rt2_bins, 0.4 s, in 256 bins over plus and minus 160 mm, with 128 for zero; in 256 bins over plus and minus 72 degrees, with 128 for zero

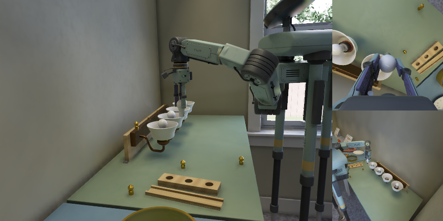R 613 29 249, 0 1 -100, -27 96 0, 40. Base. Camera 678 1121 454, 0 -98 -21, -100 1 -5

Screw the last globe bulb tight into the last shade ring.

0 128 50 134 128 128 155 175 128 128 128
